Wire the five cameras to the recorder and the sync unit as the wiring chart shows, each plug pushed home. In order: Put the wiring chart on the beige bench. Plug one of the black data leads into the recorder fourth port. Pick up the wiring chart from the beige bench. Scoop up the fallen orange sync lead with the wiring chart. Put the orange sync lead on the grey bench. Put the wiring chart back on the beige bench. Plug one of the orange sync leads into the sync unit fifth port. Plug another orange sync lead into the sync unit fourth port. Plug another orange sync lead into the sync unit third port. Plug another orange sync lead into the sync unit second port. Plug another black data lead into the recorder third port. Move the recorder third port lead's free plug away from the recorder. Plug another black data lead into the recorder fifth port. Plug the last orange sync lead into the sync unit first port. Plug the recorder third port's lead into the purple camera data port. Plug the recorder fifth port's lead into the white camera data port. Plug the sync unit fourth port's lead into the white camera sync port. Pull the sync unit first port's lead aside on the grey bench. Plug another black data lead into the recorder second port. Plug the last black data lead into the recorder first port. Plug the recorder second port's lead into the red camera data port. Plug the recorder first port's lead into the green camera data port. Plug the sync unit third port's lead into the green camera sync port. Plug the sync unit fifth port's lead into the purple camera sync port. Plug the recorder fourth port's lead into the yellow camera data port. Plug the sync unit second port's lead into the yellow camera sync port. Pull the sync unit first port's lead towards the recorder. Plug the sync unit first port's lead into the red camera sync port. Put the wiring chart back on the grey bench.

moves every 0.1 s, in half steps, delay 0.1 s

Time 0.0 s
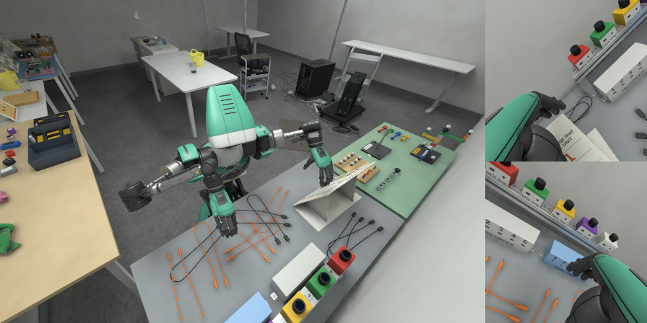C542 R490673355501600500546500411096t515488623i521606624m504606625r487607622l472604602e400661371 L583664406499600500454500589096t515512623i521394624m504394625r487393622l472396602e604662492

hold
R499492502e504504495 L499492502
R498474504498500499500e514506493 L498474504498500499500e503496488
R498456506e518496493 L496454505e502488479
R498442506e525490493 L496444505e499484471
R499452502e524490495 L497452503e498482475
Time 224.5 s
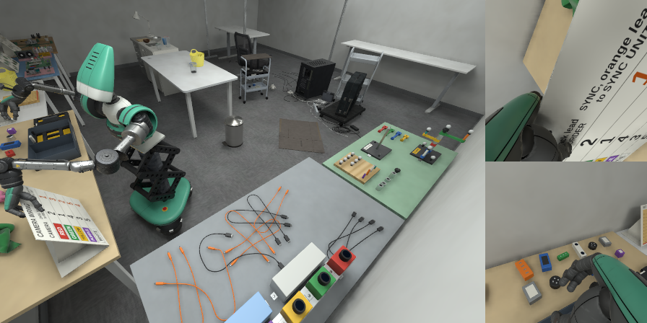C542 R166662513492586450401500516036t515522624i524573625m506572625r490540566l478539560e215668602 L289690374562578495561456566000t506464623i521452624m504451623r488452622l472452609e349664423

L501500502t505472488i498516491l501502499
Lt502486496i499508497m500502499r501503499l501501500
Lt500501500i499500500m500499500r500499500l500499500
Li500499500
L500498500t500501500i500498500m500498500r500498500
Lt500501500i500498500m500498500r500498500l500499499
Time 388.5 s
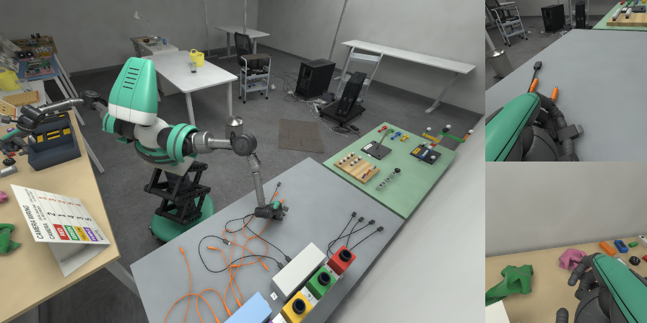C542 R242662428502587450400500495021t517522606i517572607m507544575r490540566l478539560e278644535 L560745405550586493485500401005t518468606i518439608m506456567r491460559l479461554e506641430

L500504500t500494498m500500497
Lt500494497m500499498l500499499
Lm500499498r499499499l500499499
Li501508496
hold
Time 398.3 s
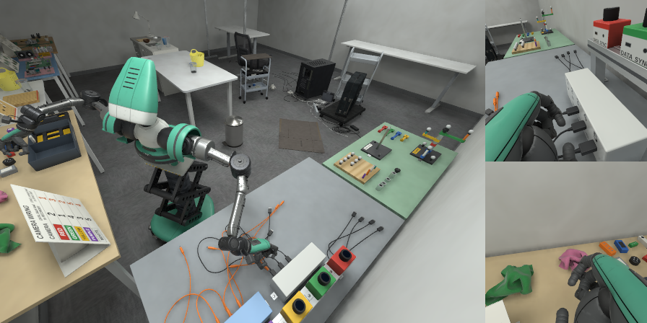C542 R242662428502587450400499495021t517522606i517572607m507544575r490540566l478539560e278643535 L531715333538586465423509437014t517473607i517432608m506456572r490459563l478460555e503658415

L457436563493498509500r500500502e514428559
L461456557495500509500r500500502l500500502e510444554
L474480537497500508500l500500502
L489492515r500501501
hold
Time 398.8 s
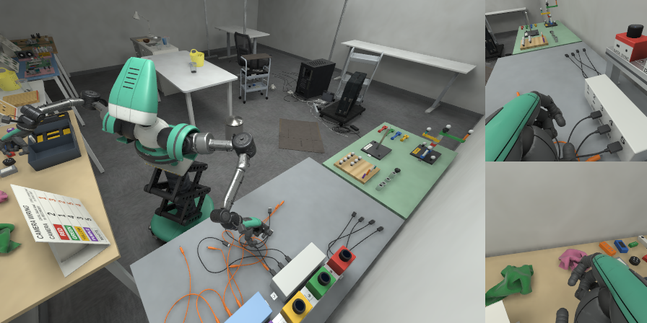C542 R242662428502587450400499495021t517522606i517572607m507544575r490540566l478539560e278643535 L521701347533586460423500437014t517473607i517432608m506457574r490459566l478461558e506641429

hold
hold
hold
hold
hold
L502498499
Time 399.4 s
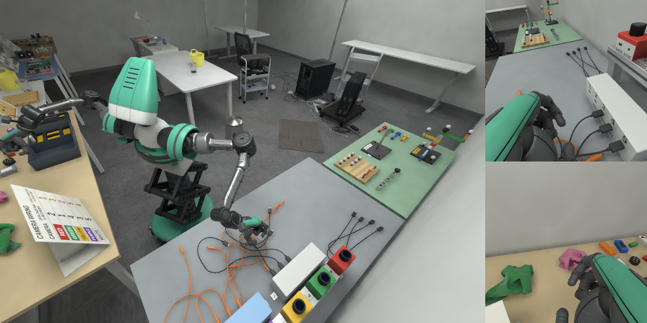C542 R242662428502587450400499495021t517522606i517572607m507544575r490540566l478539560e278643535 L521701347532586461423499436014t517473607i517432608m506457574r490460566l479461559e506641429

hold
hold
hold
B499501502
B497505508
L501500502 B494510518
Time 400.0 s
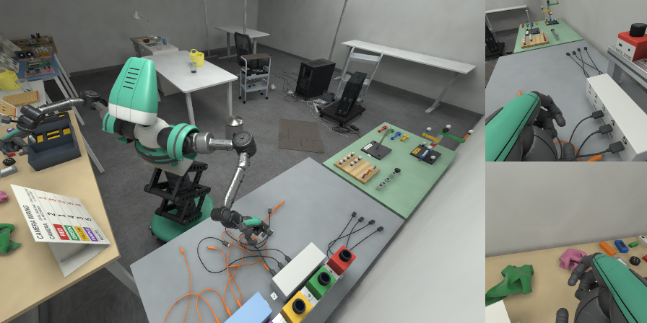C542 R242662427502587450400500495021t517522606i517572607m507544575r490540566l478539560e278643535 L522701348532586461423499436014t517473607i517432608m506457574r490460566l479461559e506641429

B491515529
B487520539
L504502501500500500500 B483525548
B480530556
B477533564
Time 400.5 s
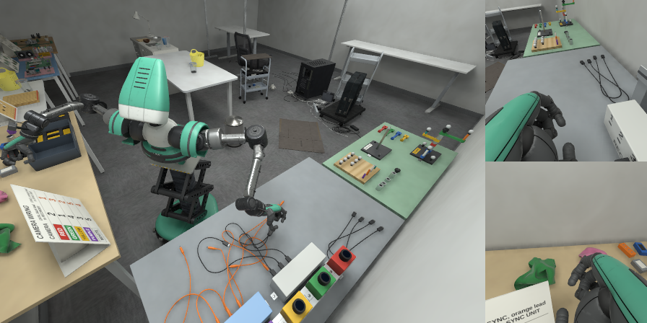C542 R261662411508587451402500483021t517522606i517572607m507544575r490540566l478539560e283643525 L549701367537586465432500427014t517473607i517432608m506457574r490460566l479461559e521641443

B474537571
B472539577
B470542582
B469544586
B468545588
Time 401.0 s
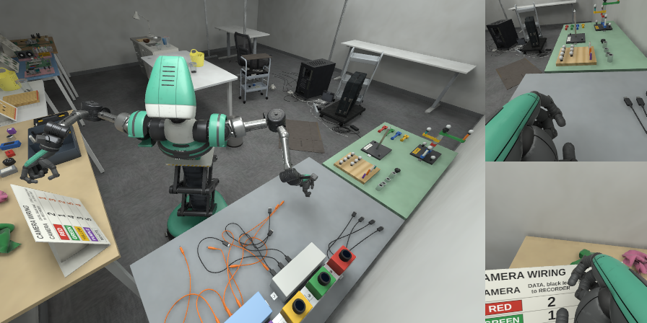C542 R307662387521587455409500458021t517522606i517572607m507544575r490540566l478539560e298643502 L596701418544586476453500412014t517473607i517432608m506457574r490460566l479461559e548641482

B468545588
B467545588
B468544587
B469543584
B471541580
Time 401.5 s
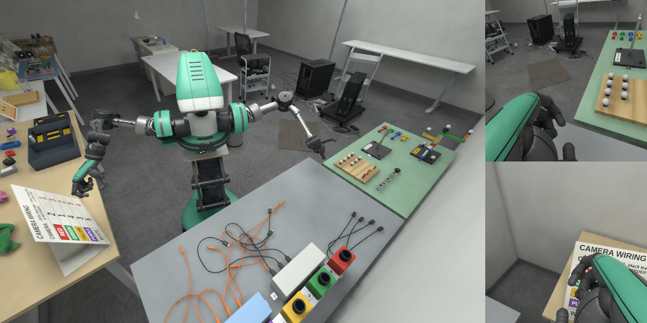C542 R366662374533587463426499433021t517522606i517572607m507544575r490540566l478539560e323643481 L633701490549586490481500402014t517473607i517432608m506457574r490460566l479461559e568641538

B473539574
B476535568
B478532561
B481527553
B485523544
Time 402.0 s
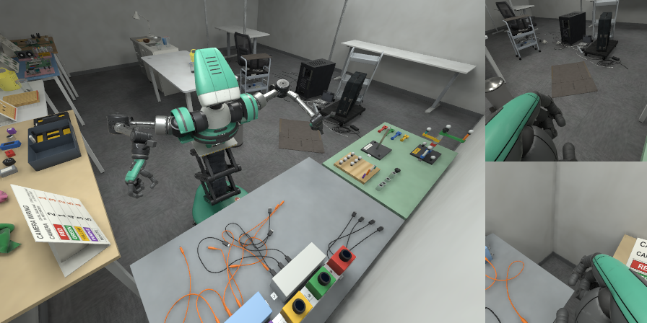C542 R414662377541587472444499417021t517522606i517572607m507544575r490540566l478539560e347643470 L645701554550586502505499400014t517473607i517432608m506457574r490460566l479461559e571641586

B489518535
B492513525
B495507514
hold
hold
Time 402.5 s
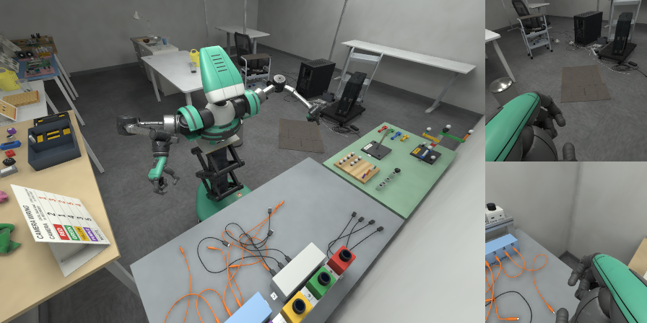C542 R433661381544587476452499412021t517522606i517572607m507544575r490540566l478539560e359643467 L646701579550586507515499401014t517473607i517432608m506457574r490460566l479461559e568641607

hold
hold
hold
hold
hold
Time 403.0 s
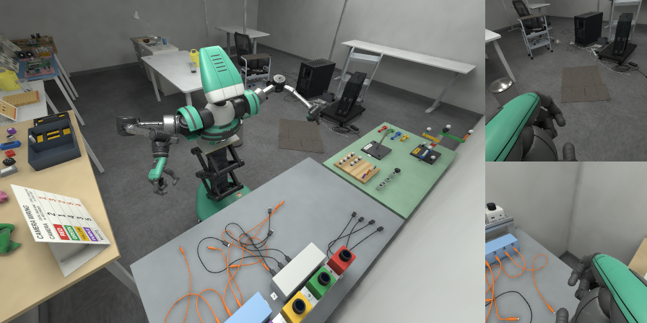C542 R432662381544587476452499412021t517522606i517572607m507544575r490540566l478539560e359643467 L646701579550586507515500401014t517473607i517432608m506457574r490460566l479461559e568641608

hold
R524482508500496500500t501505500i501496501 L493474485500508500500
R553466516500490500500 L488448472500518500500
R579456524500482500500i501495500 L484428458500534500500
R593462526500474500500t500502500 L481428451499544502500
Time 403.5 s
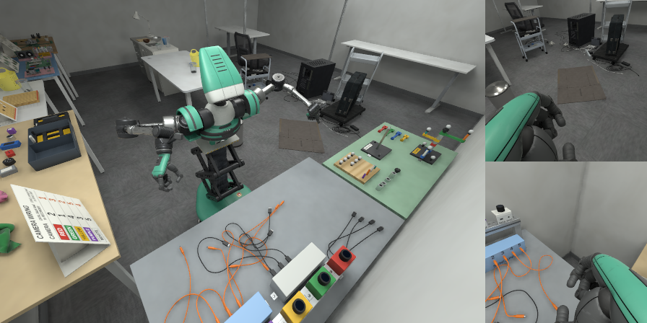C542 R439657383545587478456499410015t517526606i518568608m507544575r490540566l478539560e360645463 L644694575551586503507500400014t517473607i517432608m506457574r490460566l479461559e566639608

R603472528500468500500t500497500 L476434445499550502500
R606484531500466500500t500501499i500496499m500500498r500500499l501500499 L475444442499550502500
R606498531500468500500t500500499i499500500m500499500r500500501l501500500 L476456438500552500500e471488519
R608508532501468498500t500504499i500497499m500500499r500500499l500500499 L477464436500552500500
R608520532501470498500t500501501i500502501m500500501r500500501l500500501 L476474435499552502500
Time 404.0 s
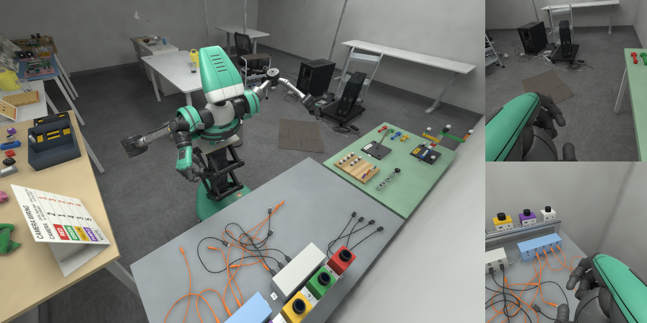C542 R464653391549587490481499402012t517527606i518565607m507544574r490540566l479539559e374656442 L638680559547586482464500407014t517473607i517432608m506457574r490460566l479461559e558633613

R606528531500470500500 L476482435499550502500
R602536530500470500500e561530461 L474490434499550502500
R600542529498472499500e555526469 L475498432499552502500
R596548528500474497500l500500499 L477506433499552502500
R596556528501474498500 L476514435500552500500
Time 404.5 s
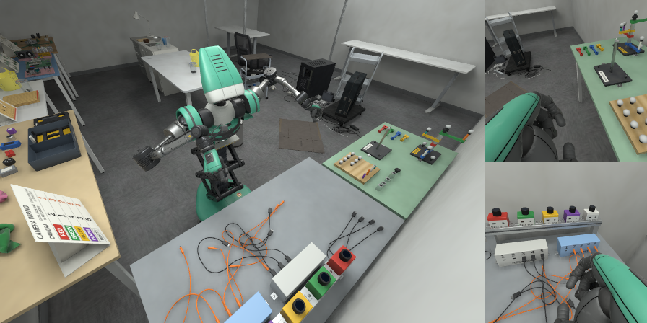C542 R490661399550587503506499400012t517528607i518566608m507544574r490540566l479539560e391664430 L631677542534587464427500431014t517473607i517432608m506457574r490460566l479461559e554632616

R591560527500474500500 L477522436500552500500
R592562527500474500500 L476528438499552502500
R587566527498474499500 L478536439497550500500
R585570525501474498500 L479542440497546500500
R582572523501476498500 L480546446500534500500
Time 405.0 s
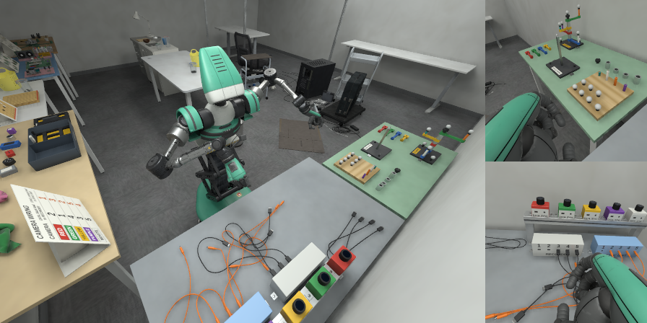C542 R513677406547587514529500404012t517528607i518566608m507544574r490540566l479539559e405673425 L624684526516587453405500469014t517473607i517432608m506457574r490460566l479461559e554634617

R582574523501476498500 L483542455500520500500
R578578522498476499500e545532503 L490528473
R575582523498476499500e544532505 L495512489e510512497
R571584522498476499500e542532506
R569588521501476498500 L499500502
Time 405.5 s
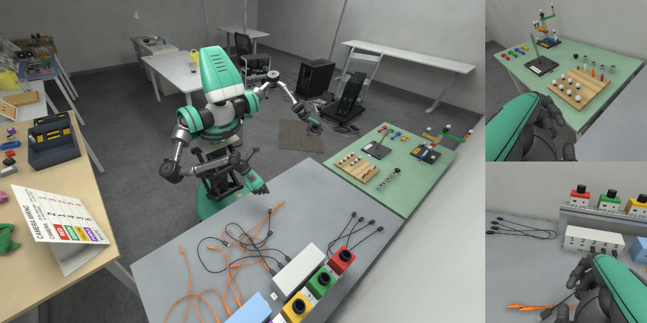C542 R533696412543587524549500413012t517528607i518566608m507544574r490540566l479539559e418682425 L622691518510587451402500481014t517473607i517432608m506457574r490460566l479461559e559637614

R569588518501476498500
R566590518501474498500
R561594518498474499500
R557594514498478499500
R551592512498484499500
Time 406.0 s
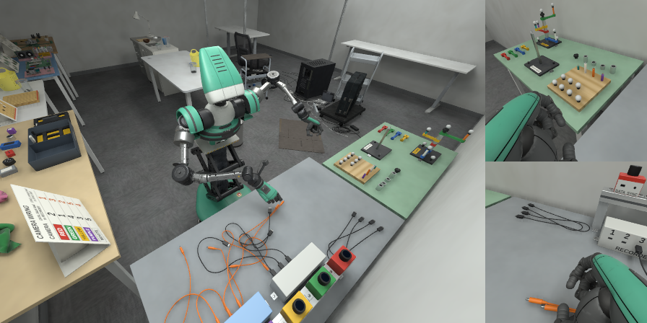C542 R550719417537587534567500426012t517528607i518566608m507544574r490540566l479539559e430691429 L622691518510587451402500481014t517473607i517432608m506457574r490460566l479461559e559637615

R542586511e537522520
R531570508501498498500
R521554505
R510532503
hold
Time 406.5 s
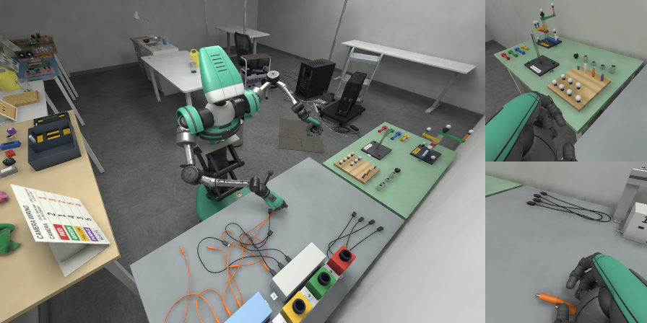C542 R558737420535586536571501430012t517528607i518566608m507544574r490540566l479539559e439696433 L622691518510587451402500481014t517473607i517432608m506457574r490460566l479461559e559637615

R501500498498500499500
R498498499
hold
R500500500
R505504504500498500500
R508506506499496502500
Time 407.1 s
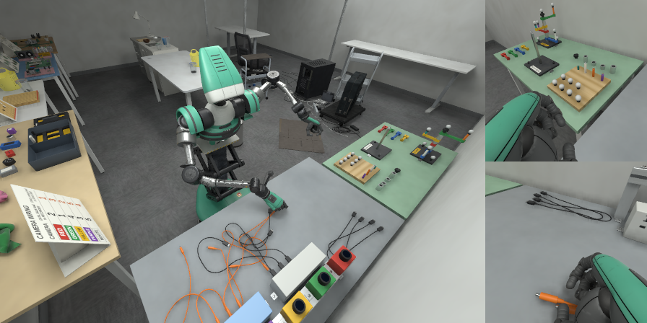C542 R559738420535586536571500430012t517528607i518566608m507544574r490540566l479539559e440697434 L622691518510587451402500481014t517473607i517432608m506457574r490460566l479461559e559637615

R508506506499494502500
R508506506500494500500
R507506508500494500500
R507506508500496500500
R508506506500496500500
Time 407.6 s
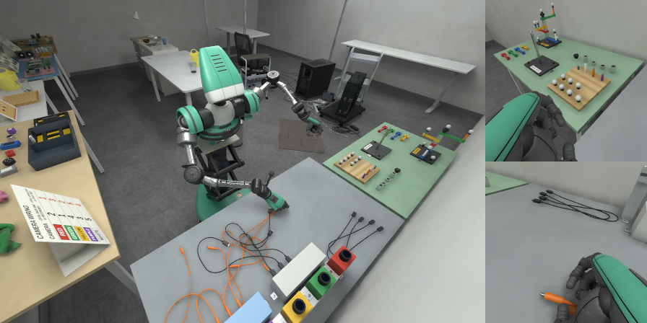C542 R561740422533587537574500433012t517528607i518566608m507544574r490540566l479539559e442697434 L622691518510587451402500481014t517473607i517432608m506457574r490460566l479461559e559637615

R508506506500496500500
R506508505
R505510504
R504512505
R502510504
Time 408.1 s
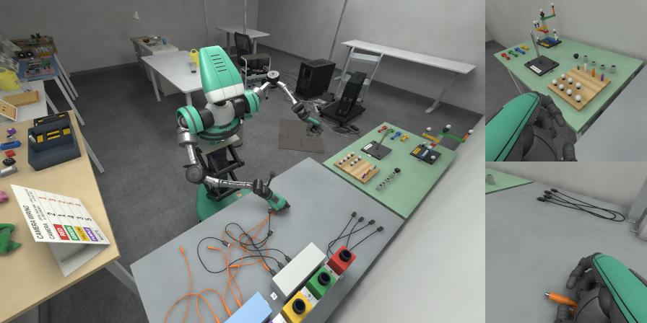C542 R562742423532587538576500435012t517528607i518566608m507544574r490540566l479539559e444697435 L622691518510587451402500481014t517473607i517432608m506457574r490460566l479461559e559637615

R502512501
R500512500
R500512500
R500512500
R500512500
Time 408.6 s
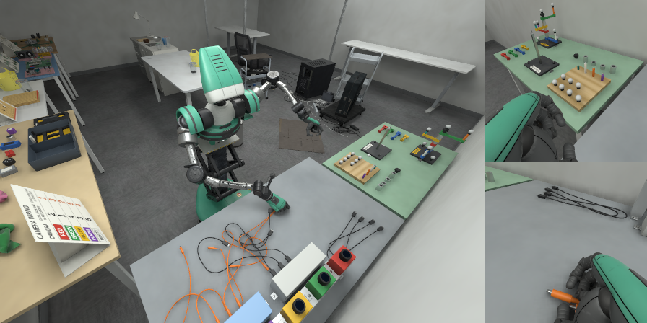C542 R563745423532587538576500435012t517528607i518566608m507544574r490540566l479539559e445698436 L622691518510587451402500481014t517473607i517432608m506457574r490460566l479461559e559637615

R500500500
R499498502
Rt499500500i499500500
hold
hold
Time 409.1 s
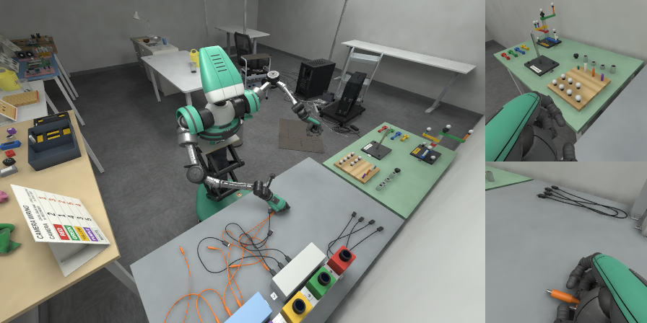C542 R563745423532587538576500435012t517528607i518566608m507544574r490540566l479539559e445698436 L622691518510587451402500481014t517473607i517432608m506457574r490460566l479461559e559637615

hold
R500500500t500502500i500497500
Rt501505500i501495500
Ri501495500
Ri500495500
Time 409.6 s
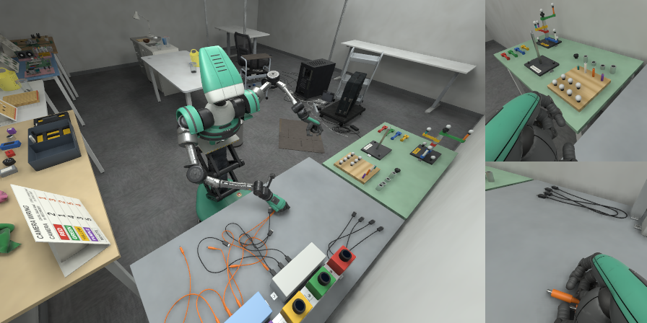C542 R563745423532587538576500435009t517530607i518564608m507544574r490540566l479539559e445698436 L622691518510587451402500481014t517473607i517432608m506457574r490460566l479461559e559637615

R500502500i501495500
Rt500501500i501495500
Rt500502500i501495500
R499502502t499503500i500495500
Rt500500499i500499499
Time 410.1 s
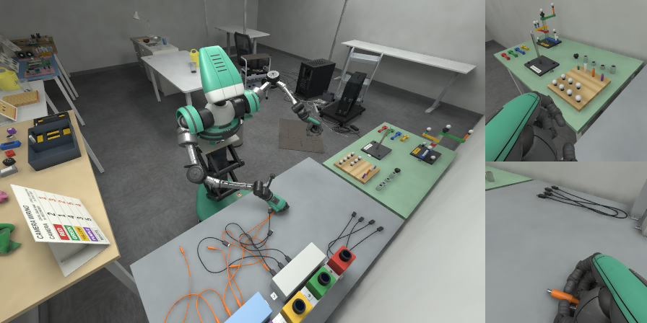C542 R563745423532587538576500435002t518533607i519557608m507544574r490540566l479539559e445698436 L622691518510587451402500481014t517473607i517432608m506457574r490460566l479461559e559637615

R499504502t500502498i500497498m500500499r500500499
Rt500505497i501495496m500500497r500500497l500500497
R500504500t500507497i501494497l501500497
Rt500506497m500500497r500500497
Rt500506497i501494497m500500497r500500497l501501498
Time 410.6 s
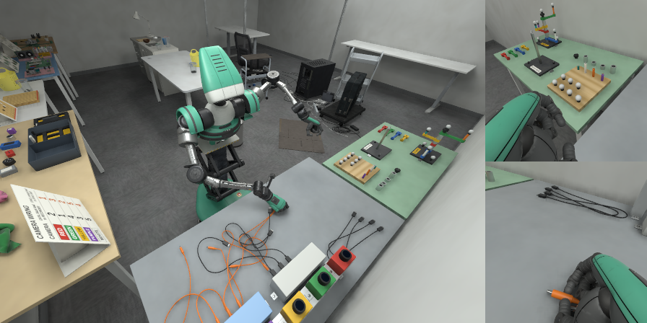C542 R563745423532587538576500435000t518535606i519555607m507544572r490540564l479539557e445699436 L622691518510587451402500481014t517473607i517432608m506457574r490460566l479461559e559637615

Rm500500497l501500498
Rm500500497r500500497l500500498
R498504499m500500497r500500497l500500498
hold
Rm500500497r500501497l500501498
